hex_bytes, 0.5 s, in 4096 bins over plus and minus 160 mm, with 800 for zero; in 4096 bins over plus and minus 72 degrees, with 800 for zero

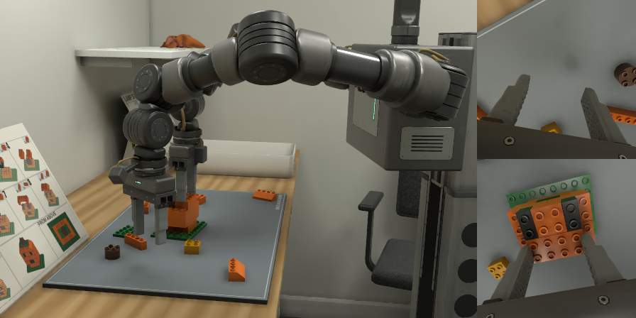R -114 357 1328, 0 100 0, 26 0 97, 57. L -166 377 1092, 0 100 0, -70 0 71, 61. Base. Camera 1242, 0 20 98, 100 -2 0

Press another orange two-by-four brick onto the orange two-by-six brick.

8027FC8008028057FF652800800800800800800718800800800
